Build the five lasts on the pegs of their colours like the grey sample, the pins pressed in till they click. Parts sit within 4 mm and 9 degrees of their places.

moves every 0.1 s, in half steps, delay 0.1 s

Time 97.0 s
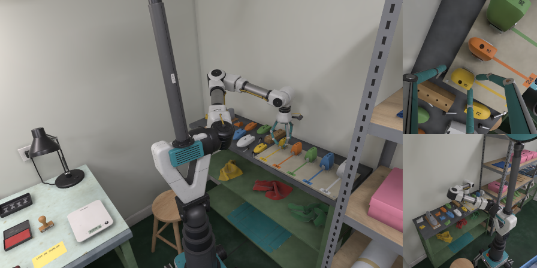C530 R598696551501600502422502437065t500428699i519511700m481512700e512606582

Rt500501500
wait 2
R499494497
R496488499500502500500
R488474504500510500500
R474460512500522500500
R454448525500542500500
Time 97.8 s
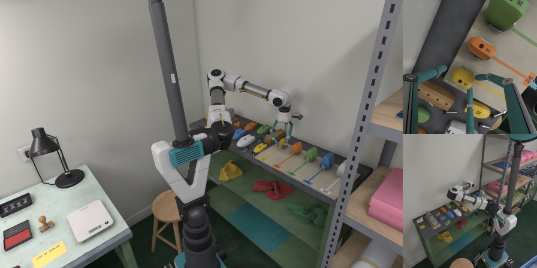C530 R597693552501600502420502440065t500428699i519511700m481511699e510606582

R437444536499558502500
R425448544499570502500
R418456548499576502500
R415470549501580503500
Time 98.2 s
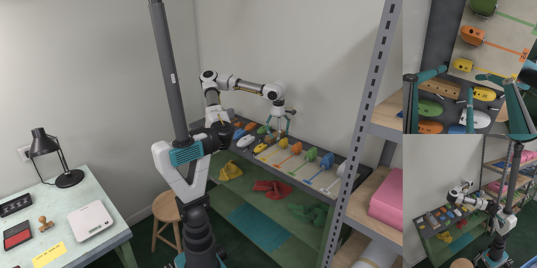C530 R588686558502600501406502465065t500428699i519511700m481511700e496609582

R412482550501582503500
R412490550501582503500
R412496552500582504500
R412500552500582504500
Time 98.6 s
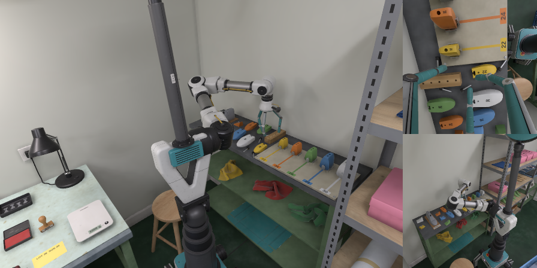C530 R575683566502600501400502508065t500428699i519511700m481511700e481616581

R412504552501582503500
R412516550499582502500
R412530550499582502500e418542469
R416544547499580502500e421540466
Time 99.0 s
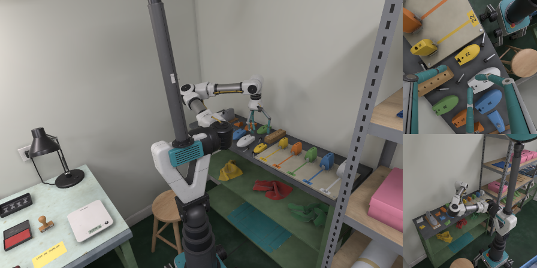C530 R561684574501600500413501549065t500428699i519511700m481511700e467626577

R422552543501574503500e429542467
R438548534502560501500e448544474
R454538525500544500500e466540483
R473522515500526500500e480528490
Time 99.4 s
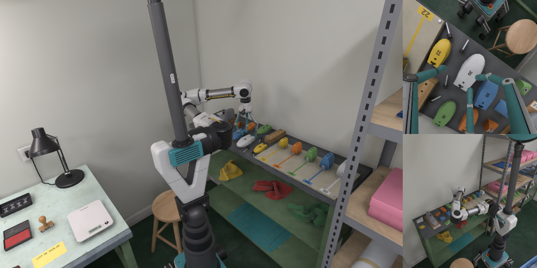C530 R550692581501600500438501578065t500428699i519511700m481511700e457632572

hold
hold
hold
hold
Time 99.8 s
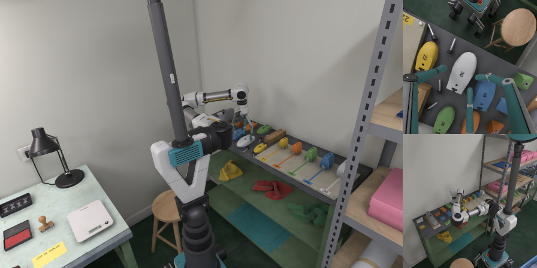C530 R547695583501600499444501583065t500428699i519511700m481511700e456634571

hold
Ri502501500m498501500
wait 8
R499500497
R499506497502500501500
R498518495
R498528495
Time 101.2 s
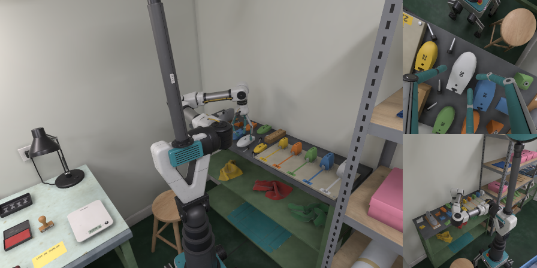C530 R547695583500600500444500583068t500428699i521512700m479512700e456634571

R498534495
R499536497
R499528497
R499520497
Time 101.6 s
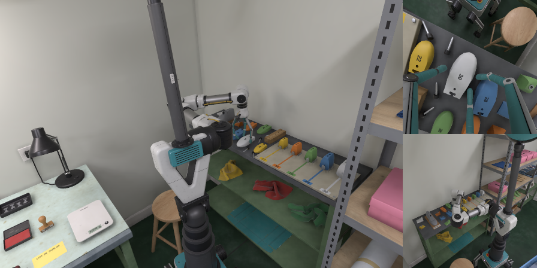C530 R547701583500600500444500583068t500428699i521512700m479512700e455638571

hold
hold
hold
hold
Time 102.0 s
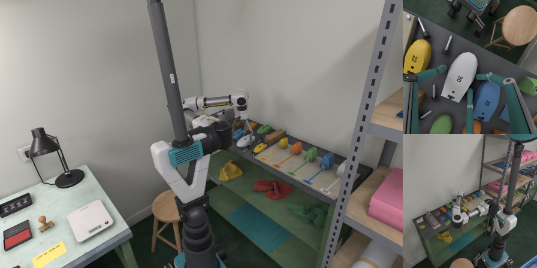C530 R547703583500600500444500583068t500428699i521512700m479512700e455639571

Rt500509500i491494500m510494500
hold
hold
Rt500505500i494497499m507495499
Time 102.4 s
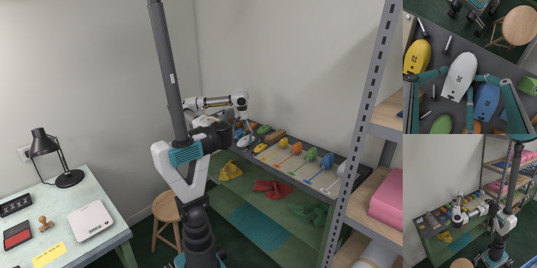C530 R547703583500600500444500583053t500434699i514508700m486509700e455639571

Rt500508500i492496498m509493498
Rt500511500i491494497m510492497
Rt500514501i491493497m509491496
Rt500516501i493492497m508489495
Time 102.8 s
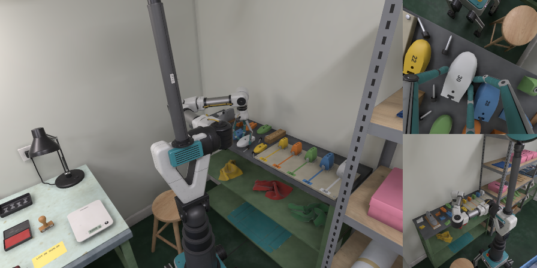C530 R547703583500600500444500583048t500435699i510508700m490508700e455639571

Rt500518501i494491497m507488495
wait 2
R503490493
R509480488
R517462479
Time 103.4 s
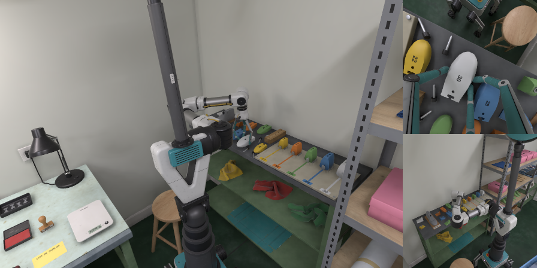C530 R548702582500600500444500583048t500436700i510508700m489508700e456638572

R525444469
R534422455
R540404445
R548390435499500502500
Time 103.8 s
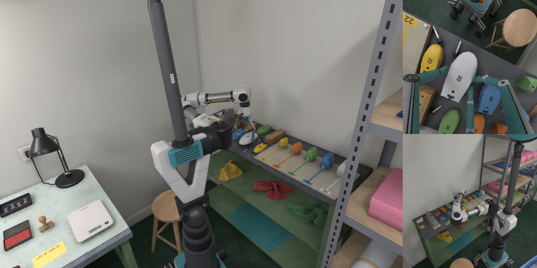C530 R553690576500600501444499583048t500436700i510508700m489508700e460631574

R552384430
R556382425e573402515
R558386421e570400507
R562394417e577404506
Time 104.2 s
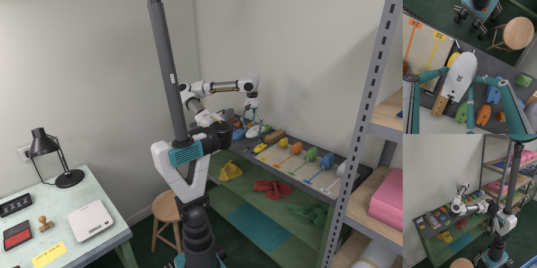C530 R560675566499600501444499583048t500435700i510508700m489508700e471616576

R566406412
R572426406
R576442401
R582462392
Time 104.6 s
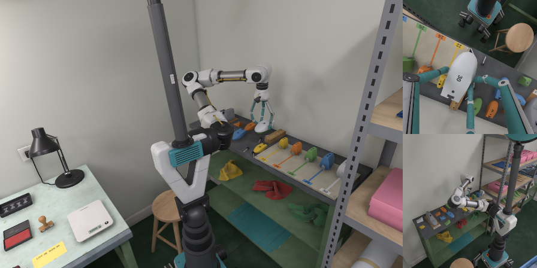C530 R573661551499600501444499583048t500435700i510508700m489508700e484602576

R586478387
R587490383
R590496382
R591498380e633450476
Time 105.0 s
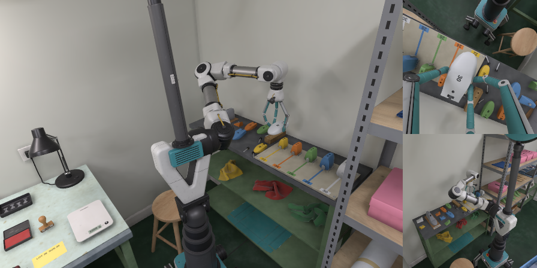C530 R585660536499600501444499583048t500435700i510508700m489508700e504592575

R591498379
R591498379
R591502380
R589510384
